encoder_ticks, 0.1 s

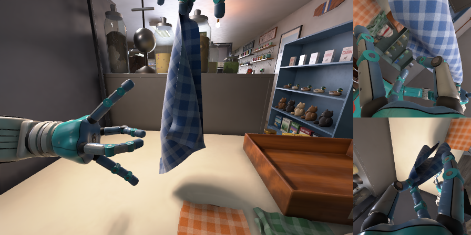R joints 145 27 -112 83 -50 58 110, 467 43 437, 43 12 -89, -70 66 -25, 0, tips 0 -5 124, 76 0 122, 0 3 127, -76 0 122. L joints 30 66 -55 120 -6 19 -23, 390 120 204, 27 -96 -5, 96 28 -5, 28, tips 0 20 123, 93 0 112, 0 -20 123, -96 0 108. Torso joints 528. Base. Head 9 17. Camera 168 14 317, 94 14 -30, 15 -99 0
3698,2360,769,2993,1479,2707,3302,0,0,-5,124,76,0,122,0,3,127,-76,0,122,2388,2798,1422,3408,1981,2262,1787,28,0,20,123,93,0,112,0,-20,123,-96,0,108,528,0,0,2048,2145,2244

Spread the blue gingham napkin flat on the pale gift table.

3698,2360,769,2992,1479,2707,3302,0,0,13,114,75,0,122,0,-25,109,-76,0,122,2404,2781,1408,3412,1974,2237,1791,28,0,21,123,96,0,108,0,-21,123,-97,0,108,528,0,0,2048,2146,2244
